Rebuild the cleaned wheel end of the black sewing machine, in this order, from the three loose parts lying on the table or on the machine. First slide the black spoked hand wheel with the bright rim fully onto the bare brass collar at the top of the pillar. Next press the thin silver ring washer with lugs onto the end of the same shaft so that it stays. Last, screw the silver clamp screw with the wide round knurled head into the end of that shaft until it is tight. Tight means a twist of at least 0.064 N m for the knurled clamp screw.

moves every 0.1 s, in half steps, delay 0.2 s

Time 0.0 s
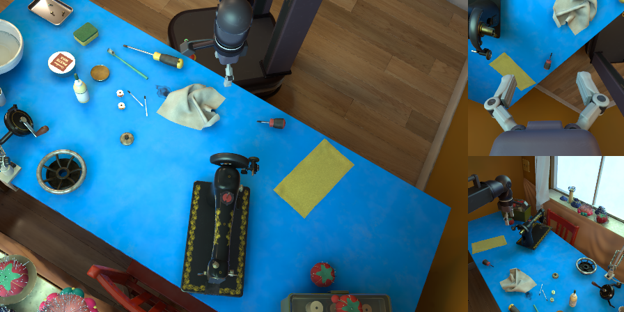C567 R519715393500600500474500597070e523666418

hold
R500502500
R500508500e500510500
R500518500e500518500
R500528500e500528500
R500536500e500536500
R500544500e500540500
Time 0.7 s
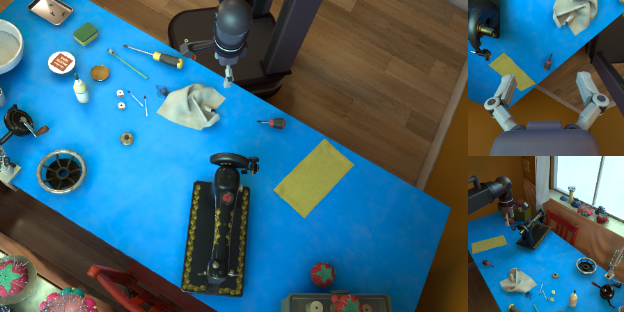C567 R519717393500600500474500597070e523668418

R500552500e500544500
R500556500e500544500
R500556500e500544500
R500558500e500544500
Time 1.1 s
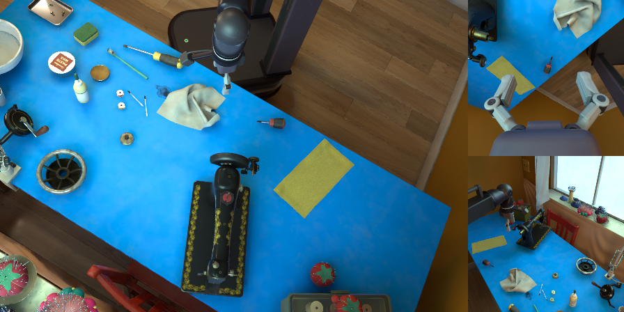C567 R519726393500600500474500597070e523677418

R500556500e500544500
R498558500e500544500
R498558500e500544500
R500558500e500544500
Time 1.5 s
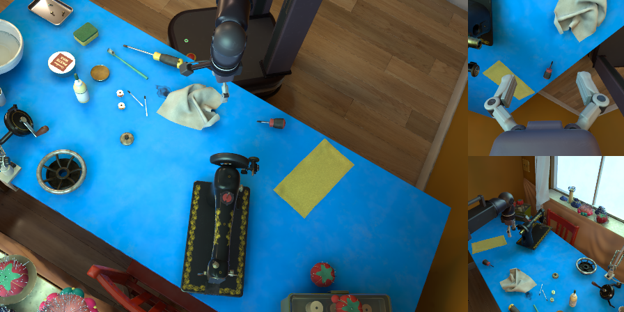C567 R520736393500600500474500597070e523687418

R500558500e500544500
R500558500e500544500
R500556500e500544500
R500556500e500544500
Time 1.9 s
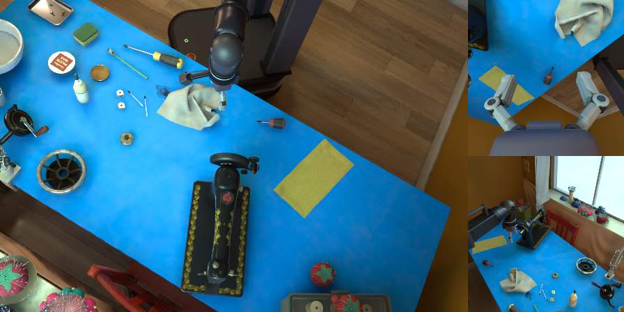C567 R519746393500600500474500597070e523697418

R500556500e500544500
R500558500e500544500
R500556500e500544500
R500556500e500544500
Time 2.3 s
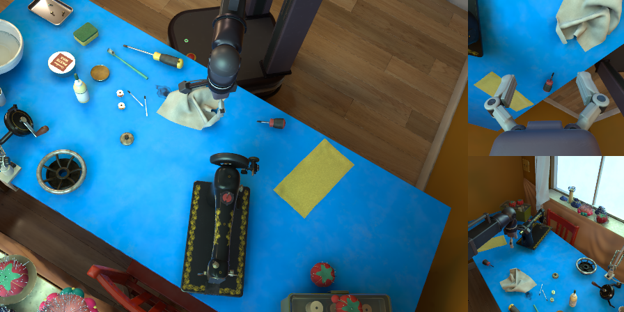C567 R519756393500600500474500597070e523707418

R500556500e500544500
R500556500e500544500
R500558500e500544500
R498556500e500544500
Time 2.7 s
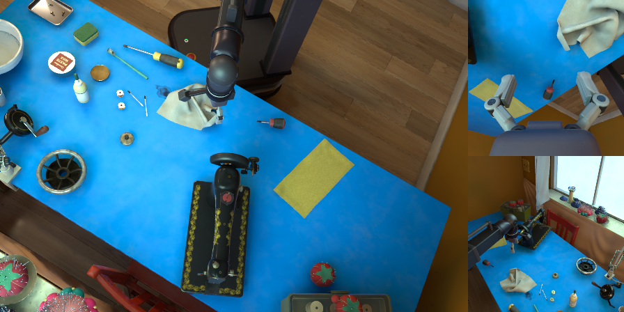C567 R520766393500600500474500597070e523717418

R498554500e500544500
R500548500e500544500
R500538500e500538500
R500524500e500524500
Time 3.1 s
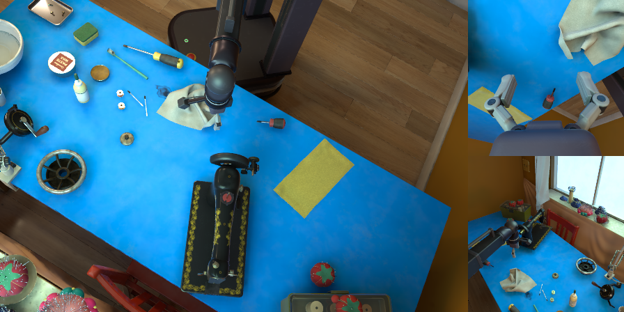C567 R519776393500600500474500597070e523727418

R500510500e500512500
hold
hold
R450500483500514500479
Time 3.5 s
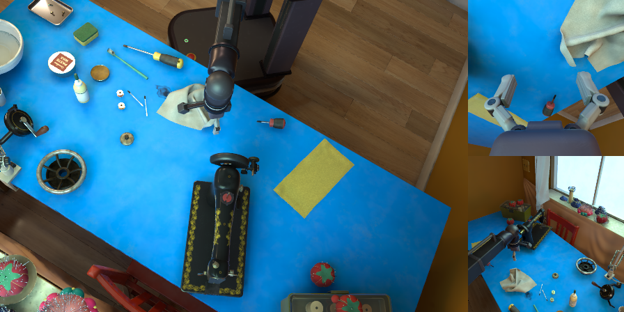C567 R519782392500600500474500597070e523733418

R402500466500530500500
R379502457500536500500
R381500457500534500500
R382498460500534500500
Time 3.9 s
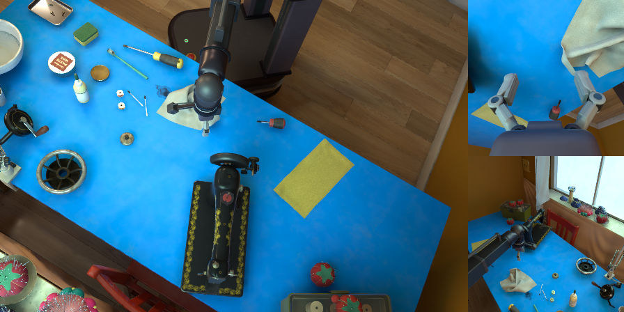C567 R509782389500600500484500599061e514733414

R382500460500532500500
R382500460500532502500
R382500460500532502500
R382500460500532500500
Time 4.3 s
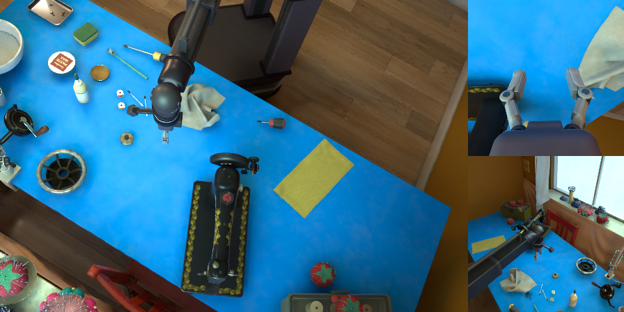C567 R484782380500600500509500600049e491733404

R382500460500530500500
R383500458500530502500
R385500458500530502500
R384500460500528500500
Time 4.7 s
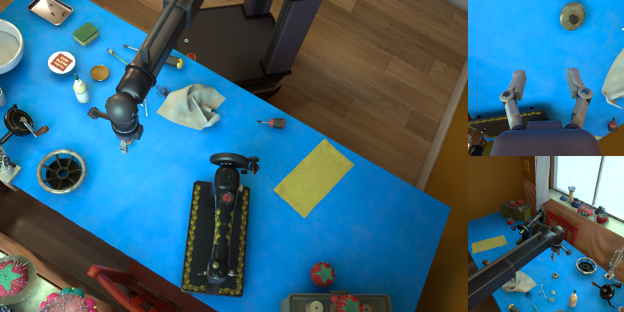C567 R458782371500600500533500594049e468733394

R384500460500528500500
R382500460500528500500
R392500461500526502500
R433500477500516502500
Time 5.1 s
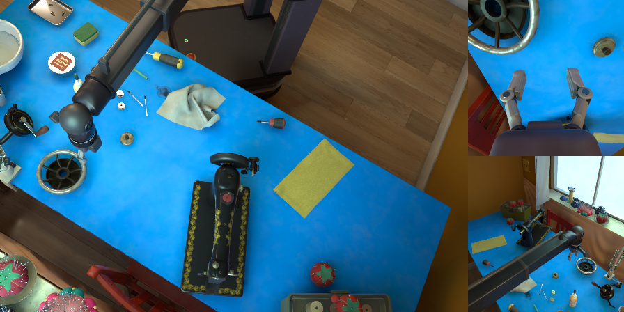C567 R433782362500600500553500585049e444733384

R479500493
hold
hold
R490500486500502500500
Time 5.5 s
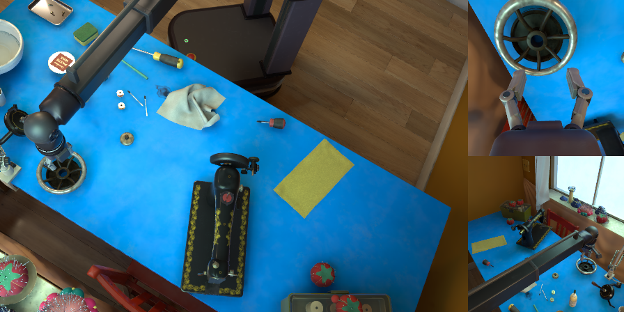C567 R418782357500600500563500578049e430733378

R481500475
R484500482500502500500
hold
hold
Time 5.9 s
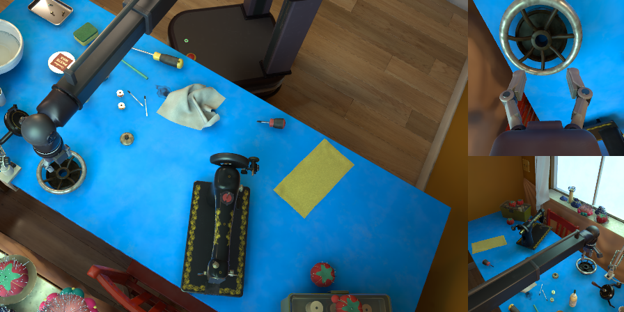C567 R416782354500600500564500577049e428733376

R502500500
hold
hold
R500504500
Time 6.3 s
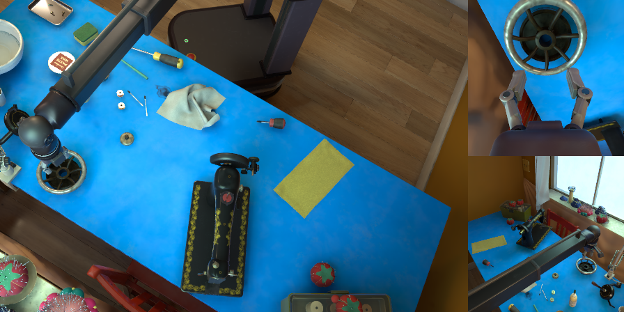C567 R415782353500600500564500577049e428733375

R500516500e498516500
R500530500e498530500
R500544500e498540500
R500556500e498544500
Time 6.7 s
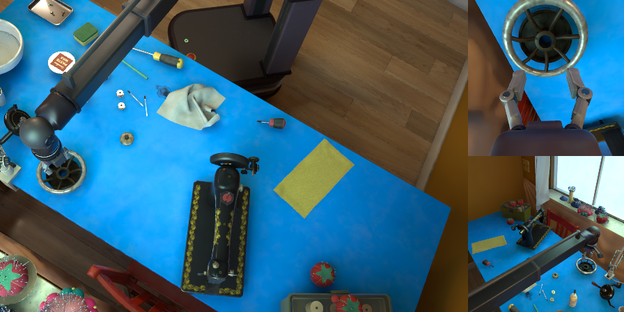C567 R415784353500600500564500577049e428734375

R500558500e498544500
R500556500e498544500
R500556500e498544500
R500556500e498544500
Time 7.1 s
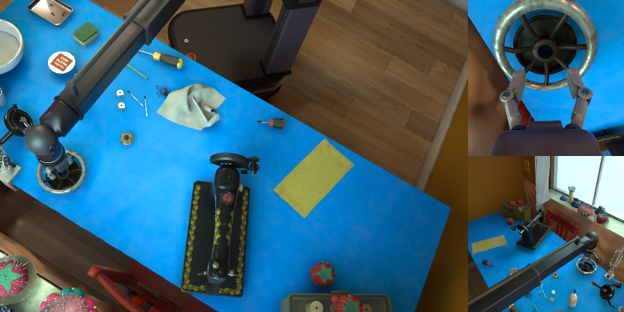C567 R415794353500600500564500577049e428744375

R500554500e498544500
R500546500e498544500
R500532500e498532500
hold
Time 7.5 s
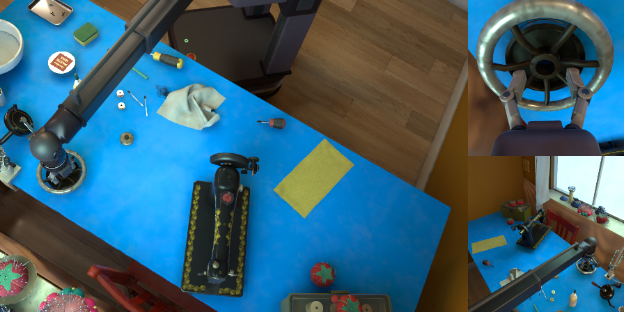C567 R415804353500600500564500577049e428754375

R500498500
hold
hold
R500500500500500500460
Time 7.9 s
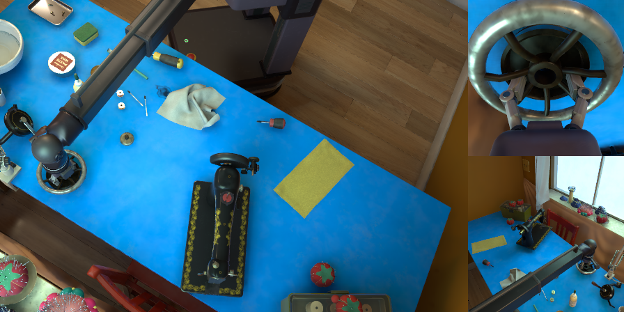C567 R415807353500600500564500577049e428758375

R500500500500500500460
R500500500500500500460
R500500500500500500490
R500500500500500500490
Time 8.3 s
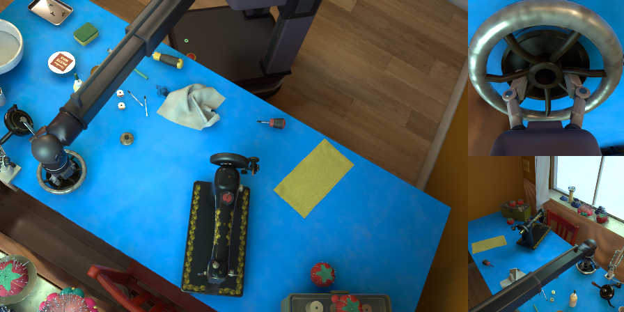C567 R415807353500600500564500577045e428758375

R500500500500500500490
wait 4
R500496500
R500484500e500484500
R500468500e500468498
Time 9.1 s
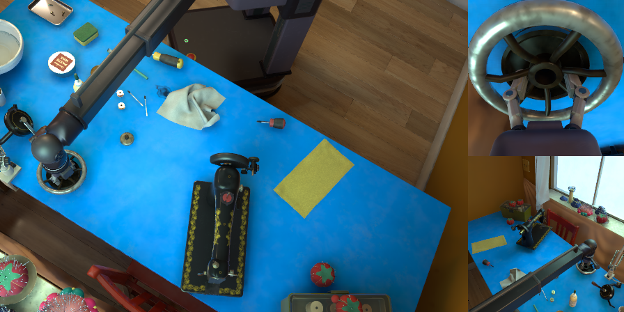C567 R415807353500600500564500577044e428758375

R500458500e500462500
R500460500e500468500
Re500484500
hold
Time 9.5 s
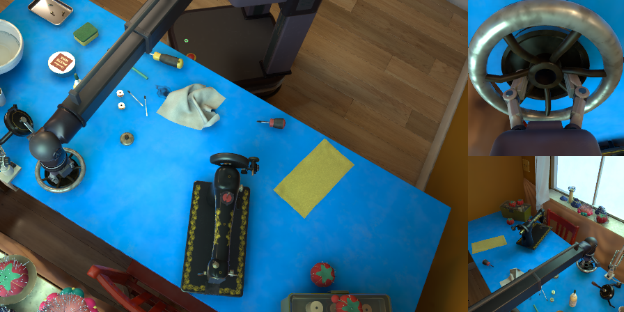C567 R415801353500600500564500577044e428752375

hold
hold
hold
R510494514493504523500
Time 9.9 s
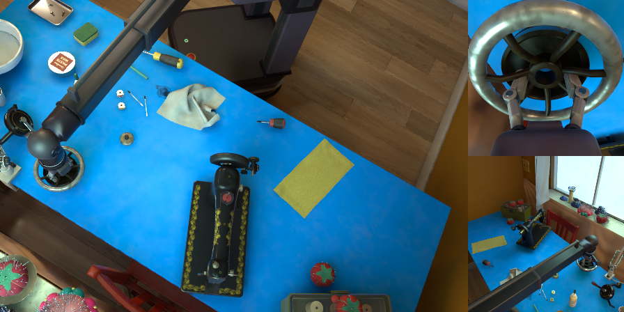C567 R415799353500600500564500577044e428750375

R519490527484506544500
R530478532479504554500
R533470527479500554500
R537462521477496551500
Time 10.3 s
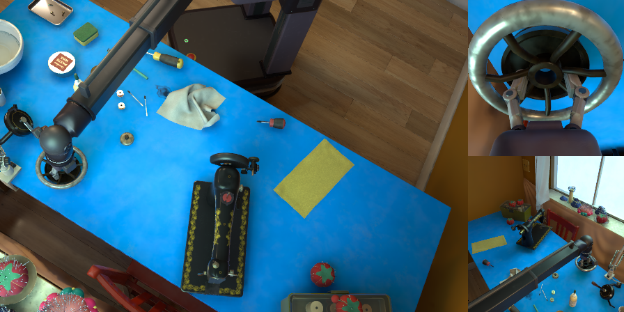C567 R417798356484599495565514575044e437750381

R546452518473492549500
R554444515471488549500
R565438511471484547500
R578434507470480544500
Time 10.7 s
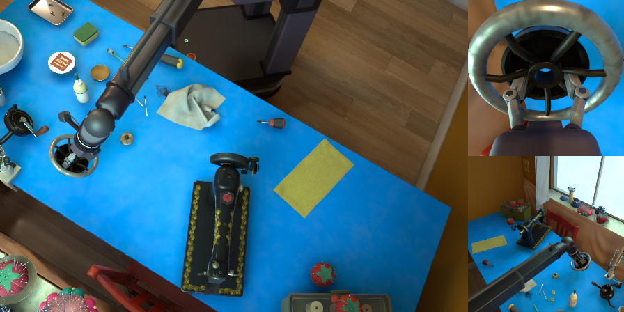C567 R424791360450584477551550570044e460750395

R590432504470476542500
R601432502473472539500
R605434500475468535500
R607440500476468529500
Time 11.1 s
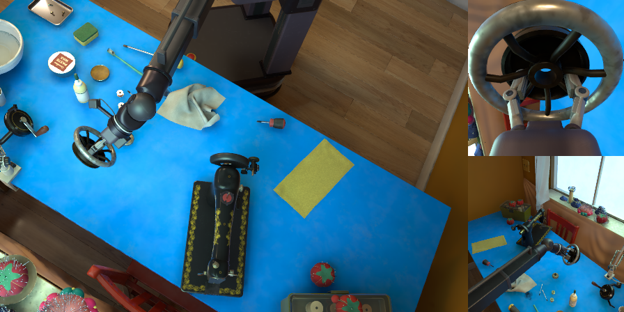C567 R441777362432556453520577561044e483750409

R611444501478468525500
R615450502483466524500
R615454504485466522500
R616460508485466520500
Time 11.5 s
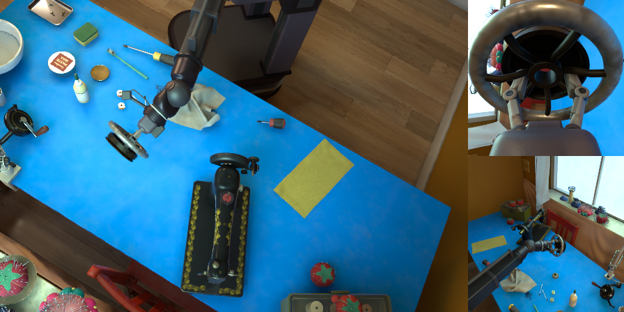C567 R464765362436530429489587547044e502750421

R618464508488466516500
R618468510488466516500
R617472512490466515500
R619478516492464513500
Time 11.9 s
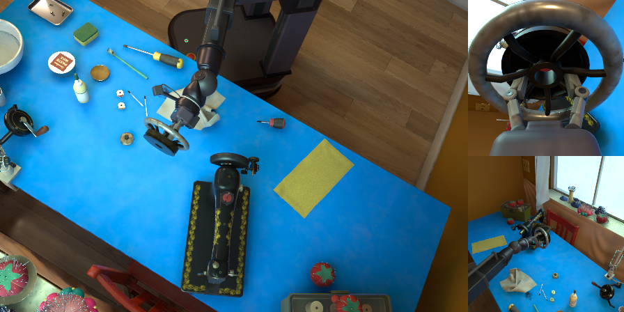C567 R490756363453513412465588532044e517750431

R620480520494466513500
R620486522494466513500
R612490521496468512500
R567494515497480508500
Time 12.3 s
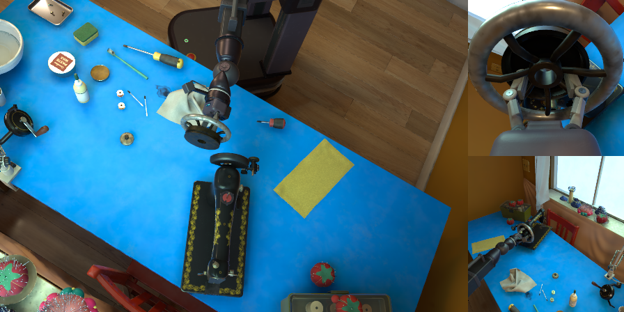C567 R516752367477504403450585515044e530750439

R522496505
hold
hold
R498500500
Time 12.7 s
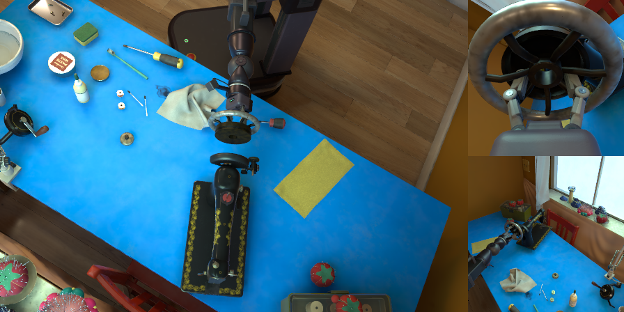C567 R532750370492501400443582505044e537750444

R498508502e498514500
R498524502e498528500
R498542500e498540500
R500552500e500544500
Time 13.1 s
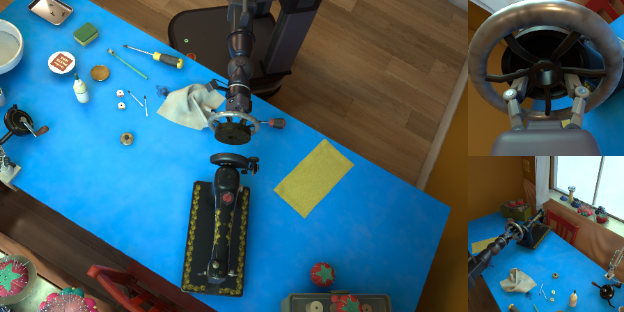C567 R532751370492501400443582505044e537751444

R500554502e500546500
R500550502e500544500
R500542500e498544500
R500526500e498536500
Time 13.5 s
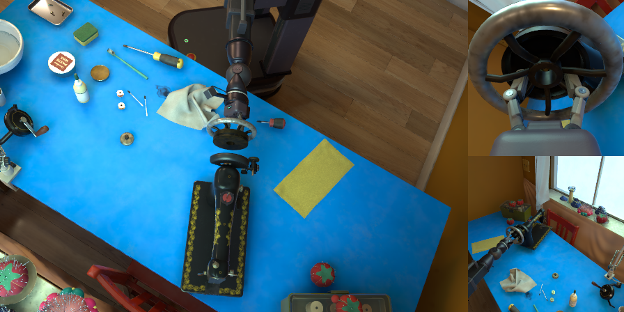C567 R532761370491502400443582506044e537760444

Re498516500
hold
hold
hold
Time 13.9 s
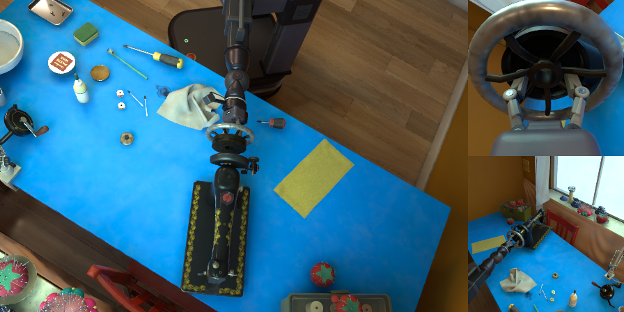C567 R532767370492501400443582505044e537767444

hold
hold
R500496502
hold
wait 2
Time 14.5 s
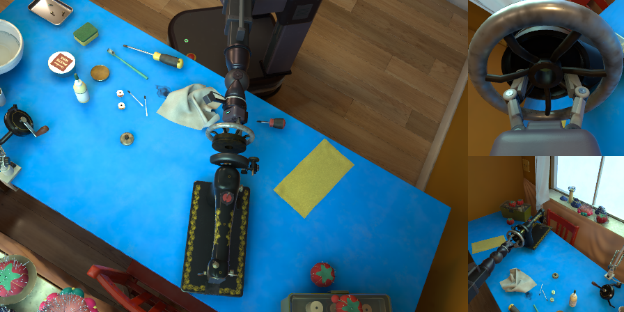C567 R532767370492501400443582505044e537766444

R504498488500498500500
R505498478
R502498474500498500500
R499498478
R498498488
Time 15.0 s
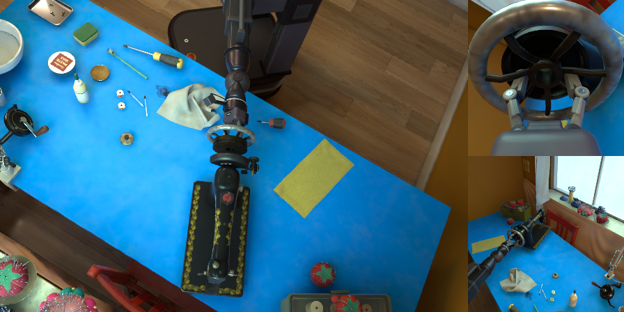C567 R532767367492501400443582505044e537766441

hold
R500498502
hold
R500498500
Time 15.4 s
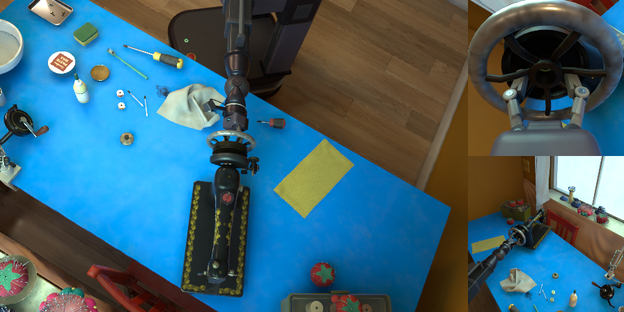C567 R532767364493501400443582504044e537766438

R500498498
R499498496
R499498494
R499498494
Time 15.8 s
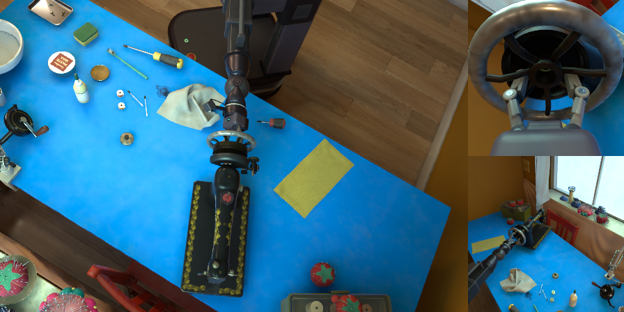C567 R532767364493501400443582504044e537766438

hold
hold
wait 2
R499498496
R498498488
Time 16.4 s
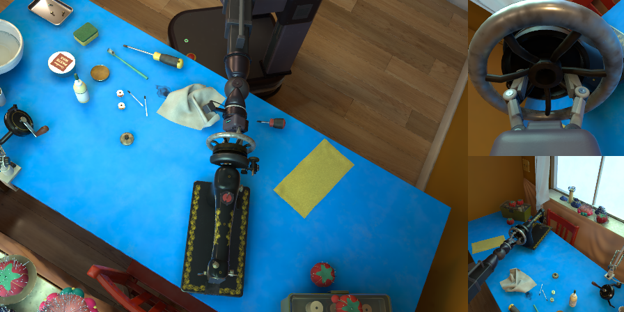C567 R532767363493501400443582504044e537766437

R498498484
R498498484
R498498484
R498498486
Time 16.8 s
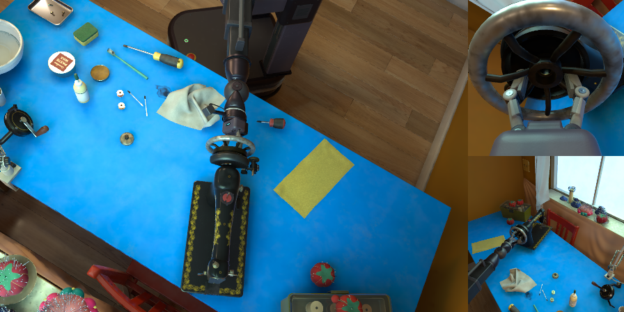C567 R532767360493500400443582504044e536766434

R500498488
R499498492
R499498492
R499498490
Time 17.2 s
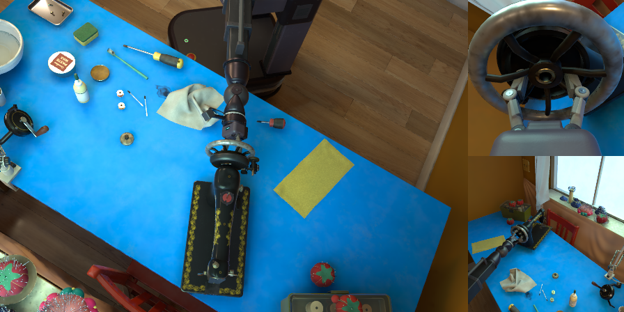C567 R532767357493501400443582505044e536766431

R500498488
R499498490
R499498494
R500498500
R500498502
R501498504
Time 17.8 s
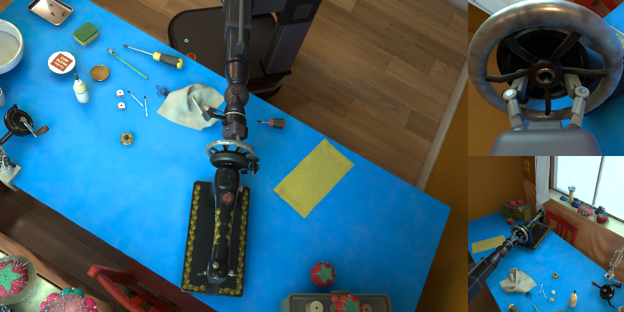C567 R532767357493501400443582505044e536766431

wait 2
R500498502
R500500500500500500510
R500500500500500500504
hold
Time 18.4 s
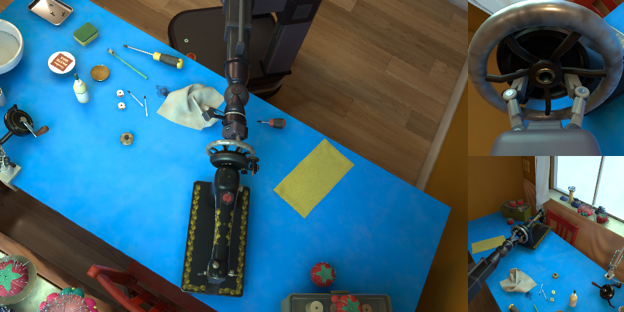C567 R532767357493501400443582505044e536766431

hold
hold
hold
hold
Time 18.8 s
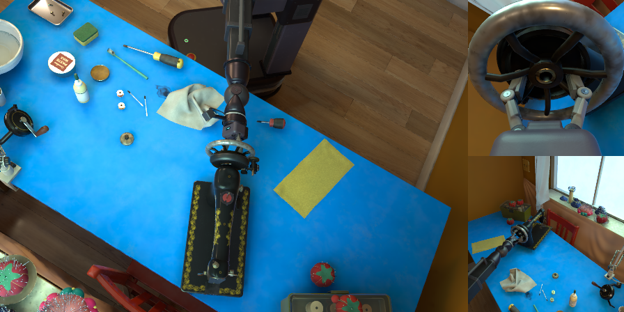C567 R532767357493501400443582505048e536766431

R499500504
R499500508
R500500514
R502500516
R500500514
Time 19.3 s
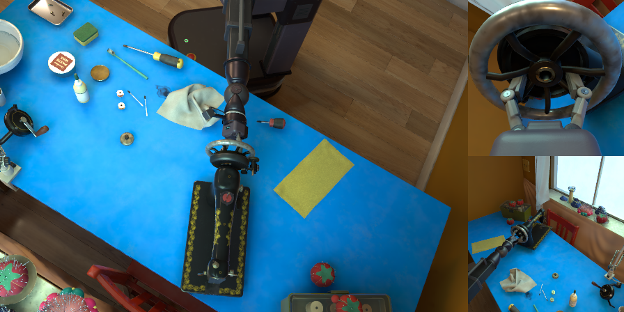C567 R532767358493501400443582505048e536766432

hold
hold
hold
R502500512
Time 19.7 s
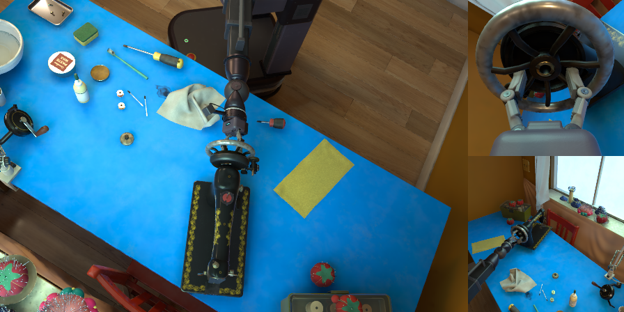C567 R532767360493501400443582505048e536766434

R502500529
R504500547
R503500555
R503500537
hold
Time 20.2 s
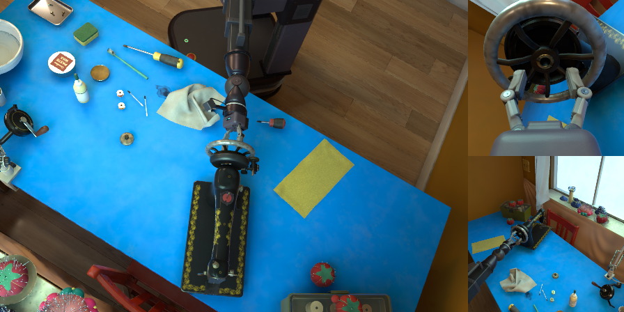C567 R532767366493501400443582505048e537766440

R500500498
hold
hold
hold
